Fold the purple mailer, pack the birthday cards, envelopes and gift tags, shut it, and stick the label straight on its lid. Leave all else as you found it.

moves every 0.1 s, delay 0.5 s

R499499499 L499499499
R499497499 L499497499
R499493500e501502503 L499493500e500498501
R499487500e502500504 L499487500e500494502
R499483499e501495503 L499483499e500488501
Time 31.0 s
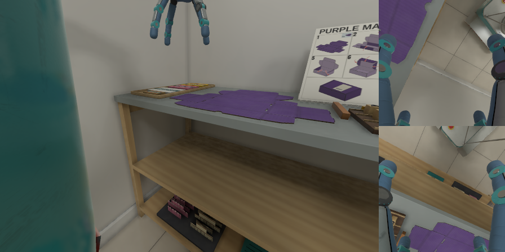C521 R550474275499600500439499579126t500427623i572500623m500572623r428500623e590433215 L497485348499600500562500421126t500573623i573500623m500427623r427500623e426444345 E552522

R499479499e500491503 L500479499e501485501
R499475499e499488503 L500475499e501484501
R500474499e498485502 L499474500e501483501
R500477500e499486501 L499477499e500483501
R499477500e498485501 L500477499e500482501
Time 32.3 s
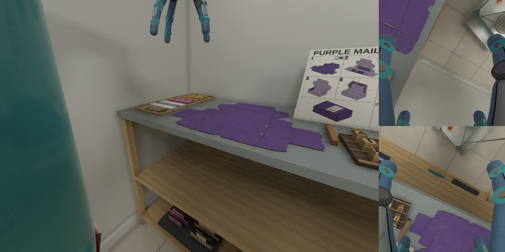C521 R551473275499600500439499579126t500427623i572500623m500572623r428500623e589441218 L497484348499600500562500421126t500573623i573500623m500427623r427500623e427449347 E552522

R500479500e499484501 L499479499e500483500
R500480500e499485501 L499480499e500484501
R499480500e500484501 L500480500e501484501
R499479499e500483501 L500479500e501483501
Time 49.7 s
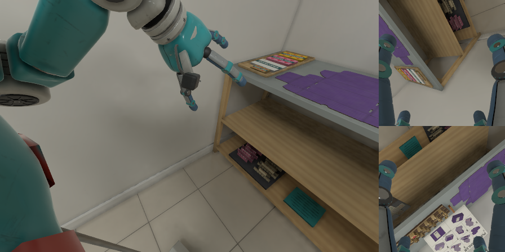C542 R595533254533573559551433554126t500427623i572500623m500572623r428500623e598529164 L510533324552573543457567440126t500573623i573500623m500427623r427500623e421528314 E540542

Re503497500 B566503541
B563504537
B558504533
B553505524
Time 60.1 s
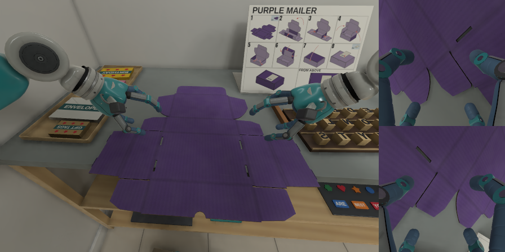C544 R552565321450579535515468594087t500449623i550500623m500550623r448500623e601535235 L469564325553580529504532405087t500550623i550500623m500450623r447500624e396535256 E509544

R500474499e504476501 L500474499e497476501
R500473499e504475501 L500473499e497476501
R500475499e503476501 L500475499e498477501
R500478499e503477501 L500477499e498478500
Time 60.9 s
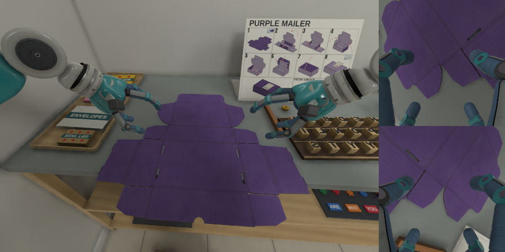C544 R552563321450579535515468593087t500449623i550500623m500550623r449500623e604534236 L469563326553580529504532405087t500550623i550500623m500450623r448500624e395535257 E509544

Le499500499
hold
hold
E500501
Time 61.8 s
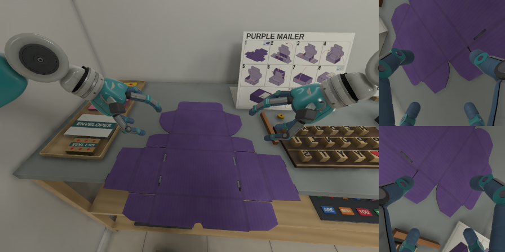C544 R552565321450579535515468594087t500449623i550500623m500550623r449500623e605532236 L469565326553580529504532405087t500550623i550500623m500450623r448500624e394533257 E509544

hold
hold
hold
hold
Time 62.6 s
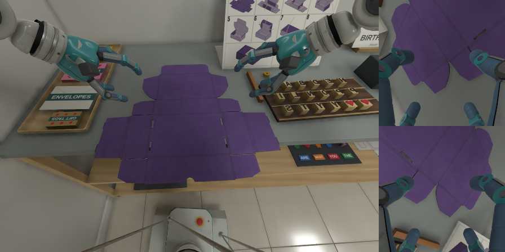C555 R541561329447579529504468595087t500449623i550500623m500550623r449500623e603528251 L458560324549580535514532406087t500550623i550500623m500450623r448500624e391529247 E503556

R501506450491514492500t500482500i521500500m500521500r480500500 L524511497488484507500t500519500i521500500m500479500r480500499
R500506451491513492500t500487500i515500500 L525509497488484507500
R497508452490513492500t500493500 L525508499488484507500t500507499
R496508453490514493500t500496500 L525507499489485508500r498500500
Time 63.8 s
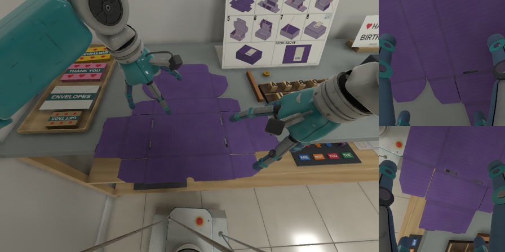C555 R540568287478595520539490592126t500428624i573500623m500573623r427500623e601537229 L479570323516597519554508416126t500573623i573500623m500427623r427500623e420533261 E503556

R495506463493511494500 L508500499497495502500
R496505473495507496500
R498502486497504498500
hold
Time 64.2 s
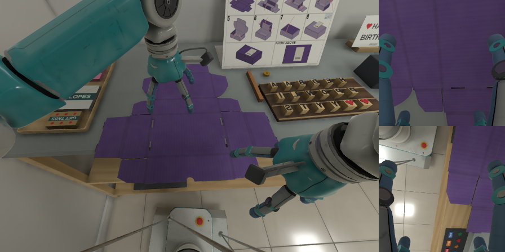C555 R538573267492599509556497583126t500428624i573500623m500573623r427500623e594541217 L489572323502600504571501429126t500573623i573500623m500427623r427500623e437529268 E503556

hold
hold
hold
Rt500494497i506500497m500505497r494500497
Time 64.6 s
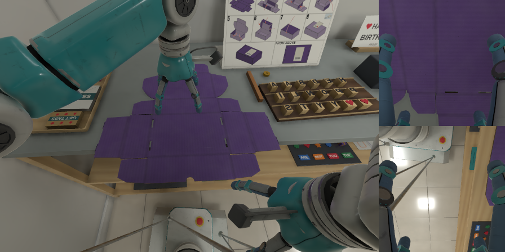C555 R536575252500600501567499574126t500428624i573500623m500573623r427500623e588542207 L492572323499600500575501434126t500573623i573500623m500427623r427500623e444526271 E503556

Rt500483491i517500491m500517491r483500491
Rt500474482i526500482m500526482r473500482
R500499499t500475479i525500479m500526479r475500479
Rt500484484i517500484r483500484
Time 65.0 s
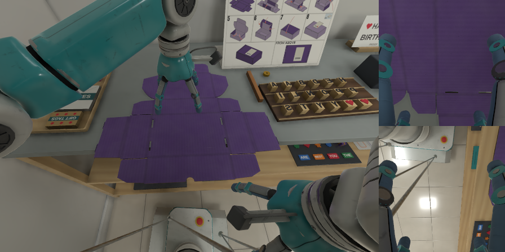C555 R536575252501600500567500574126t500428624i573500623m500573623r427500623e588542206 L492572323500600500575501434126t500573623i573500623m500427623r427500623e444526271 E503556

Rm500509490
hold
hold
R500518499 L502517500
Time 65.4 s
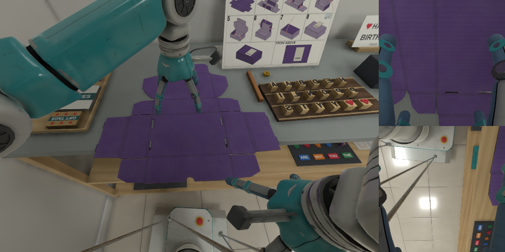C555 R536575252501600500567500574126t500406611i593500612m500593612r407500611e588542206 L492572323500600500575501434126t500573623i573500623m500427623r427500623e443526271 E503556

R500537498 L505535500
R501545497e508498494 L507542500
R501544499e506498498 L507539500500501500500
R500543502e501500501 L504528500
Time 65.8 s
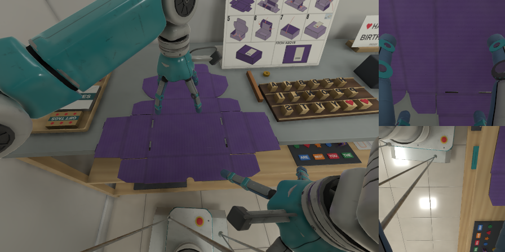C555 R536575252501600500567500574126t500396600i604500600m500603601r396500600e588542206 L492572323500600500575501434126t500573623i573500623m500427623r427500623e443526271 E503556

R500542505e497501504 L501517500
R500533507e496502507 L500512500
R500521510 L499510500
R499507516 L499510499
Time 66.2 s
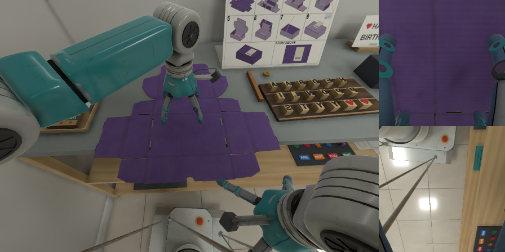C555 R537591251501600500567499574126t500396600i604500600m500603601r396500600e589541203 L494587323499600500575500434126t500573623i573500623m500427623r427500623e446526270 E503556

R499495521 Lm500501500
R499486516 Lr502500501
R500482506
R500478503 Lt500498501m500502501r503500502
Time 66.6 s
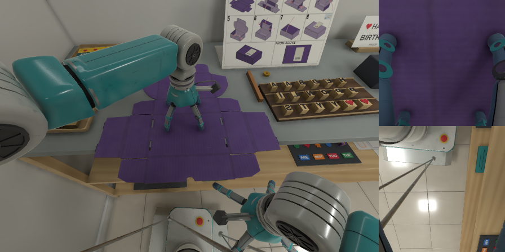C555 R537607254501600500567499574126t500396600i604500600m500604601r396500600e589542205 L495594324500600500574500433126t500573623i573500623m500427623r426500623e450525271 E503556

R500476503i504500495 Lr504500502
R499475506i505500494 Lm500503501
R499476510i506500492
R499478514i507500491 Li499500500r505500502
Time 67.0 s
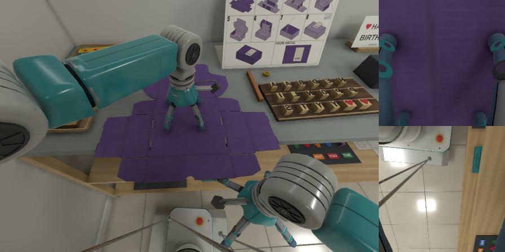C555 R537605260501600500567499574126t500396600i602500602m500604601r396500600e587542210 L495594324500600500574500433126t500574623i573500623m500426622r425500622e450525271 E503556

R499480517i507500491 Lt500497501m500503502
R499484520i507500490e498500518
R498487523i509500489 Lm500504502r506500502
R498491525i509500487
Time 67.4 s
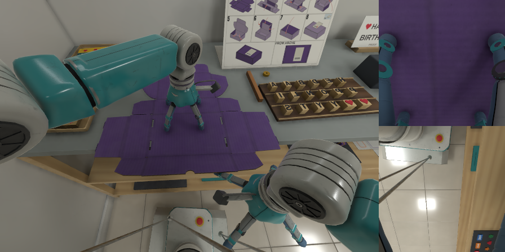C555 R537597261501600500567499574126t500396600i601500603m500604600r396500600e588542211 L495594324500600500574500433126t500574623i573500623m500426622r425500623e450525271 E503556

R498496526i510500486 Lr506500502
R498500526i511500484
R499503524i511500484 Lt500496502m500505502r507500503
R500507520i510500486
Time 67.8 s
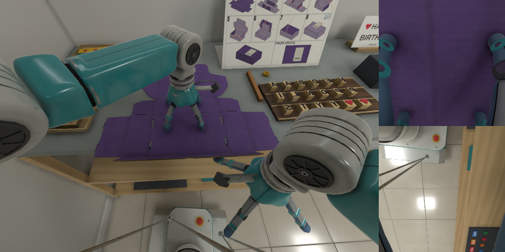C555 R536590267501600499567499575126t500396600i601500604m500604600r396500600e586543217 L495594324500600500574500433126t500574623i573500623m500426623r426500623e450524271 E503556

R500509517
R500509513 Lr508500503
R501508510i509500486 Lm500506502
R501506508
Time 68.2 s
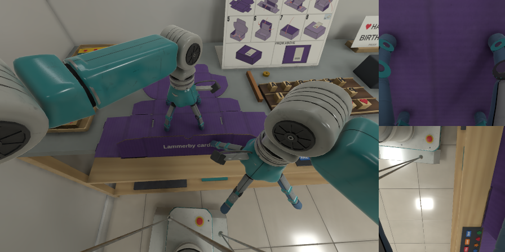C555 R535590277501600500566500575126t500396600i605500600m500604600r396500600e584543224 L495594324500600500574500433126t500574623i573500623m500426623r426500622e450524271 E503556

Lt500496502r508500503
R500503506
Li499500501r509500503
R500500504t500502502i502500497m500496504r504500504 Lt500495501m500506502
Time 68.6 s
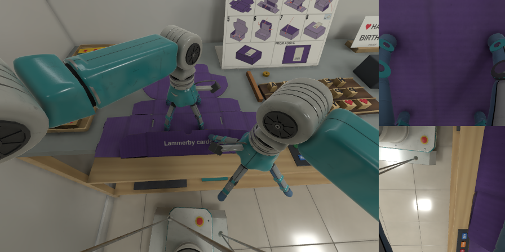C555 R535593282500600501566499575126t500396600i605500599m500604600r396500600e583542228 L495594324500600500574500433126t500573623i573500623m500426623r426500623e450524271 E503556

R501490495t500511508i491500509m500488510r512500510
R501477486t500510508i489500510
R501465482t500505502i491500508m500491506r509500506 Lm500507503
R500459485m500489507r511500507e500500501 L498507498t500492501i495500501m500509502r510500502
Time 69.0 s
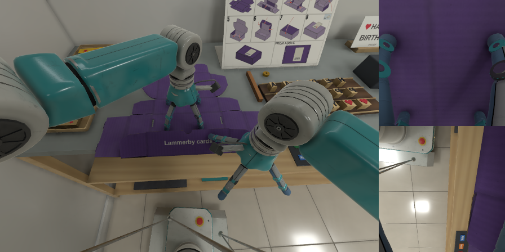C555 R535594283498600502565499576126t500396600i605500599m500604600r396500600e584542228 L495594325500600500574500433126t500573623i573500623m500426623r426500623e450524272 E503556

R493463500t500499497m500488508r512500508 L495493498t500486501i488500500m500514501r515500501
R486473515t500506504i513500486m500488508r512500508 L492476498500500500500r514500501
R479479523t500512509m500488507r512500507e480496532 L487464499500498497500t500491500i489500500m500511500r511500500
R477482523t500512509m500496503r504500503e486491539 L482461498498496492500t500495499i490500499m500510499r510500499
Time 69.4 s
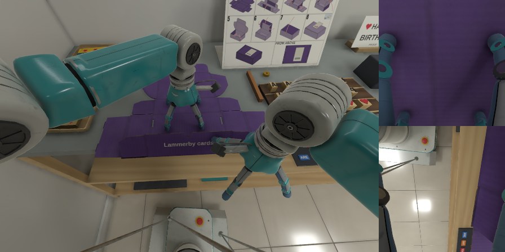C555 R535587278500600502566499575126t500411614i595500609m500593610r407500610e584543226 L495594324500600500574500433126t500573623i573500623m500426622r426500622e450524271 E503556

R477486523t500513508m500496502r504500502e487489538 L477464499494492484500t500496500i489500500m500510500r511500500
R476489525t500502501i502500498m500496502r504500502e482490532 L473468501490488477500t500495500i489500500m500511500r511500500
R474492525t500511504i490500510m500477507r522500507e478490527 L468472501489487474500t500494500i488500500m500512500r512500500e470510489
R473495524t500502501i498500502m500499501r501500501 L465474500490487473500t500492500i488500500m500511500r512500500
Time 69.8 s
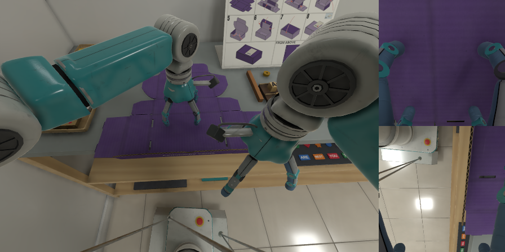C555 R531573280500600500567500574126t500411613i596500609m500580619r420500619e581542230 L493587323501600500575499433107t500560624i562500624m500440624r440500624e447526269 E503556

R474500524t500502501i491500506m500504499 L463478501490486473500t500492500i490500500m500505500r505500500
R474504524t500499500i493500504r492500497 L462483501489486473500t500491500i495500500m500505500r504500500
R475510522i490500506 L461487501489487473500t500492500i497500500
R476515520i489500507 L460491501489487473500t500496499i490500498m500510498r511500498e478503491
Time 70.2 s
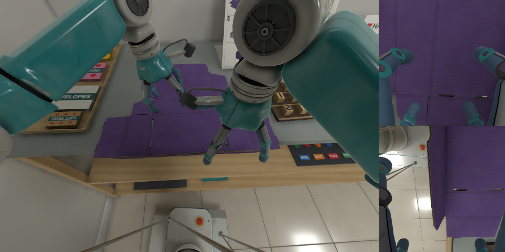C555 R521568291501600500567500574126t500423620i601500604m500574622r426500622e573538245 L483573323527596492580473446089t500554623i549500623m500452624r452500623e436530266 E503556

R479521516i489500508 L459495502489486473500t500484496i473500491m500528491r528500491e475500492
R484525511i488500508e489491510 L459500502490486473500t500496499i496500499m500505499r505500499e479499495
R490524506t500508503i488500505m500484505r515500505e497493509 L461508503490486473500t500501501i509500502m500491502r491500502
R495519502t500521505i473500507m500466506r534500506e499497505 L466516503490487474500t500505502i515500504
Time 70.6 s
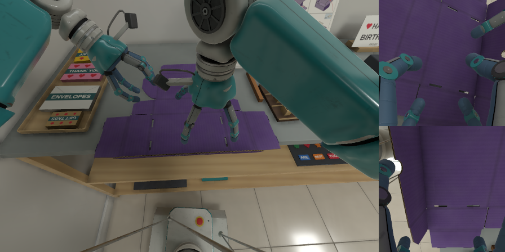C555 R509569301501600500567500574126t500426622i590500612m500573623r427500623e563534255 L468564324565575489570435468070t500544623i539500623m500460624r460500623e425534260 E503556

R498510500t500498499i498500501m500503498r497500499 L478519503492490479500
Rm500514495 L489517502494493485500
L497510500496496492500r498500500
L500503499
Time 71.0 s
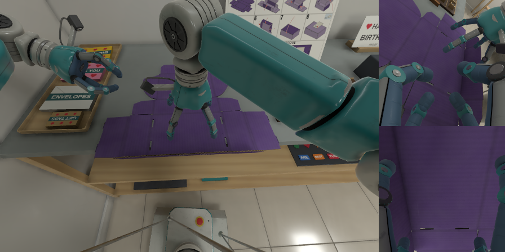C555 R501579308501600500567499574126t500427623i578500621m500573623r427500623e556529260 L451563325591542496541409492046t500534622i525500620m500475620r475500620e416535256 E503556

hold
hold
Rm500501500
R500501499
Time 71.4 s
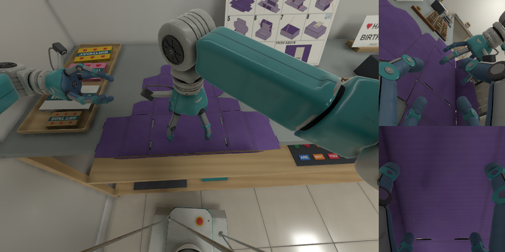C555 R500583308501600500567500574126t500429623i571500623m500568624r431500625e555528261 L443569326599514506514401507062t500538623i537500623m500463623r463500623e412531261 E503556

R500508497
R500516494
R500519493
R499518494500499500500e502501499
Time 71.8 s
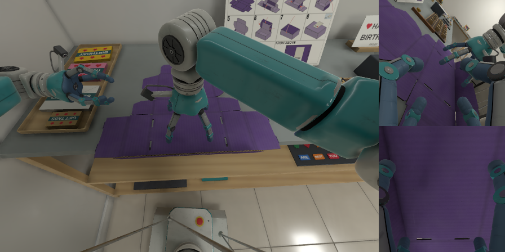C555 R500583308501600500567500574126t500426622i573500623m500573622r427500623e555528261 L443570326599514506513401508062t500538623i537500623m500462623r462500623e412531262 E503556

R500514496e503499503
R501510498e503498503
R500509499
R500508499501500501500
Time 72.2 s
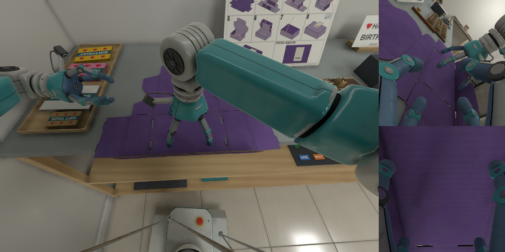C555 R501588307501600500567499574126t500426622i573500623m500574622r427500623e555529260 L443570326599514506514401508062t500538623i537500623m500462623r462500623e412531262 E503556

R500506498505500501500
R501504498510501500500e506511485
R501503497515501500500t500501501
R502503496519501500500i501500500
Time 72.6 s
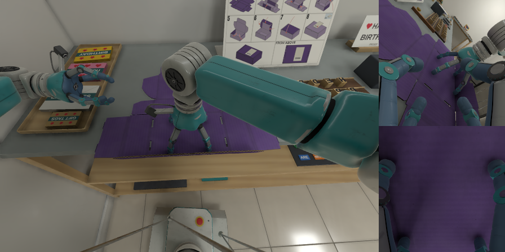C555 R500594305501600500567500575126t500426622i573500623m500574622r426500623e556529260 L443570326599514506514401508062t500538623i537500623m500462623r462500623e412531262 E503556

R502503496522500501500r503500502
R502503496523501500500
R502504497522501500500t500502501m500499501r504500502
R502504498521501501500
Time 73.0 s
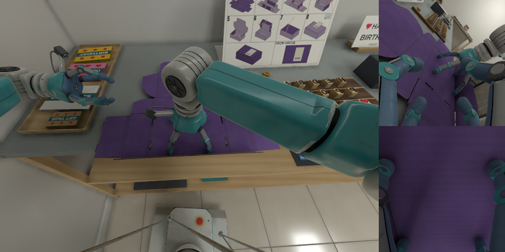C555 R500594305500600509567494574126t500425622i573500623m500574622r425500622e557531258 L443570326599514506514401508062t500538623i537500623m500462623r462500623e412531262 E503556

R501505499518501500500
R501505500514501500500m500498501r505500502e506504492
R501506502509501500500
hold
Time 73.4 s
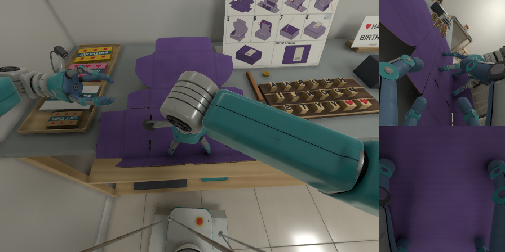C555 R500591304498593537567474570126t500425622i574500623m500574622r425500622e563536251 L443570326599514506514401508062t500538623i537500623m500462623r462500623e412531262 E503556

Rr505500502
Rt500502501r506500502
L503500501
Ri501500499m500497500 L515501502501500500500
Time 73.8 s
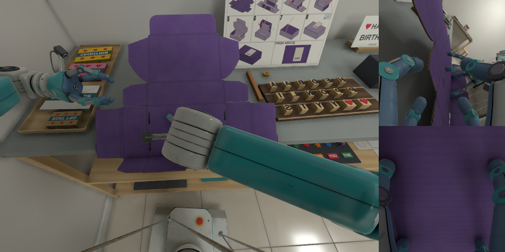C555 R500590303497583555567461563126t500426622i574500623m500575623r425500622e567539245 L443570326599514506514401507062t500538623i537500623m500462623r462500623e412531262 E503556

Rt500503502m500497501 L527503503
Rm500497501r507500503 L533503503501500500500
L533503502501500499500
Rt500503501m500496501 L531503502
Ri501500500r508500503 L529504503501500500500
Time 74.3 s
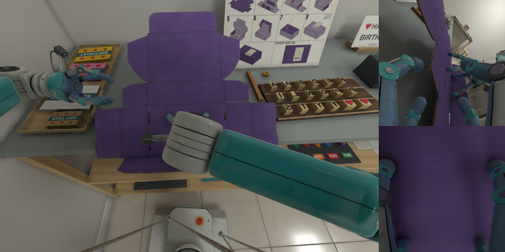C555 R500590303497583556567461563126t500426622i574500623m500575623r425500622e568539245 L443570326599514506514401507062t500538623i537500623m500462623r462500623e412531262 E503556

Rm500496502 L528503503
L525501501501501500500
L514495496506503498500
Rt500503501m500495502r508500504 L503490492512506497500
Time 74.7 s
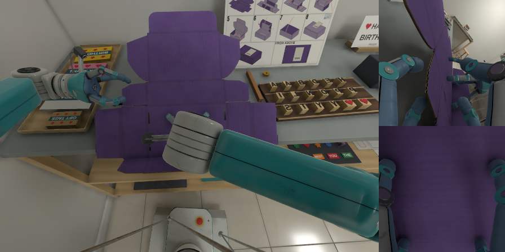C555 R500590303496583556567461563126t500426623i574500622m500575622r425500622e568539245 L456571327599513506513401506062t500538623i537500623m500462623r462500623e419533261 E503556

Rr509500504 L500491491518508498500
L501494493522509501500
R502508506498501499500i500500501 L501498495524510506500
R502508507494501499500i499500501 L500501496524511511500
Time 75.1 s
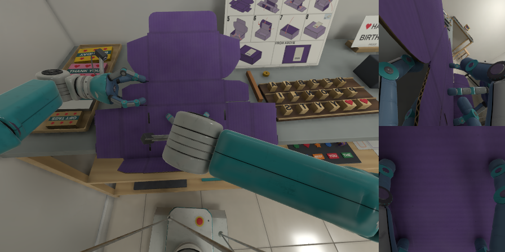C555 R500590303496583556567461563126t500426623i574500622m500575622r425500622e568539245 L468572328599513506513401504062t500538623i537500623m500462623r462500623e426534261 E503556

R502509508489501499500m500494503r509500503 L500506498522509512500i497500500
R501510508486501499500 L499510499520507511500i496500500
R501511508483501499500t500503501m500493503 L499514500516506509500i495500500
R501512508481501499500i498500500 L500517502513504507500i494500500
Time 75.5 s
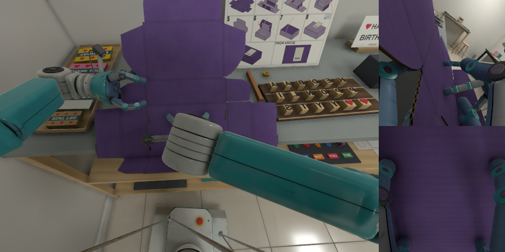C555 R500590303497582557567460562126t500426623i575500622m500575622r426500623e568539245 L469569324599512498511403479062t500538623i540500623m500462623r462500623e426535260 E503556

R501512507480501499500 L500519502510503505500
R501512506480500499500 L500519501509503503500i494500500
R501512504482500499500i498500501 L500518500509503502500i494500500
R501511502486501499500r510500504 L500515498509503503500i494500500
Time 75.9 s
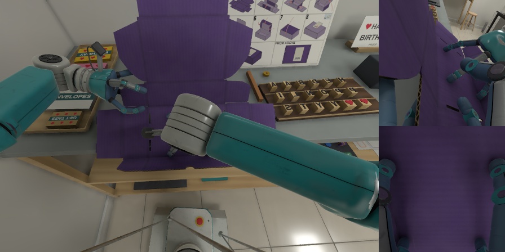C555 R500591304498589545567468567126t500426623i575500623m500575622r426500622e565538248 L469572323595529493521418447062t500538623i541500623m500462623r462500623e424535259 E503556

R501509501490501500500t500504502e493491512 L500511496511503504500
R501508500494500500500m500493503e498493510 L500508494512503503500
Re499497504 L500504496507502502500
Ri498500501m500493502 Li496500499
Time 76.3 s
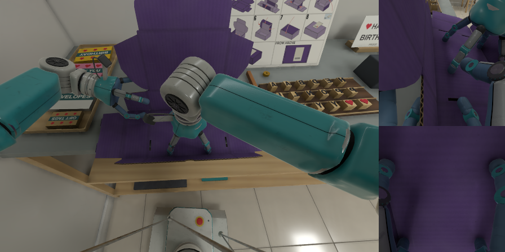C555 R500593305499599517566488574126t500426622i574500622m500574622r426500622e559533255 L468580323593537494524429433062t500538623i539500623m500462623r462500623e424534260 E503556

Rr510500503
Ri497500501
Rt500504501 L500501498501500500500
L500504497503501500500
